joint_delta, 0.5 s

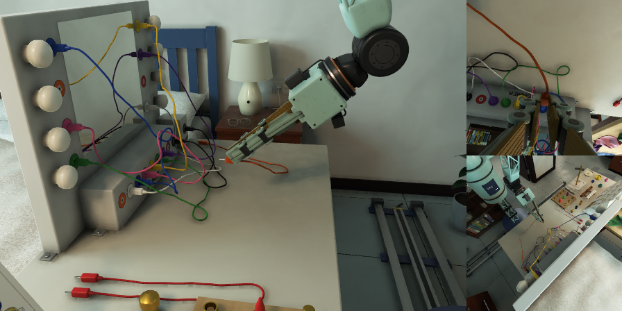R joints -15 63 143 12 -75 6, 712 114 149, 77 0 -64, -1 100 -1, 12. Torso joints 327. Camera 585 869 479, 17 -90 -41, -98 -17 -2

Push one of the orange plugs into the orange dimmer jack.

R399497391603620506488
